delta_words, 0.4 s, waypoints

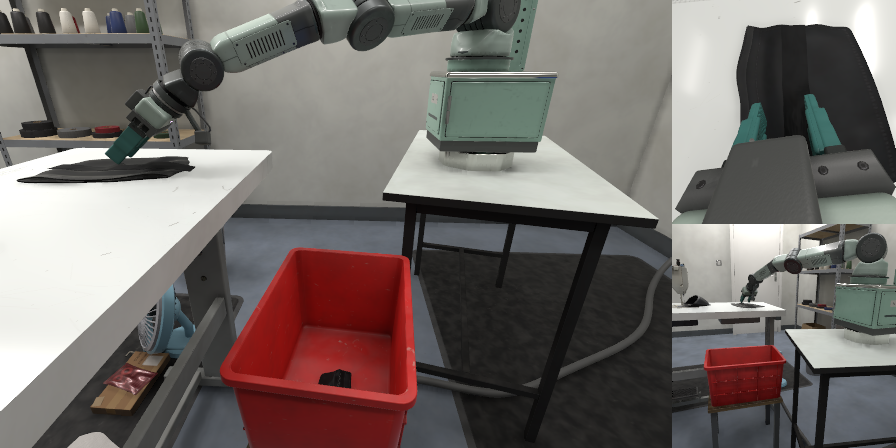R -405 143 662, -74 67 -10, -13 0 99, 46. Camera 944, 0 40 91, 100 0 0

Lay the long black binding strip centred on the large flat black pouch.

R right 1 up 4 away 1 open 4
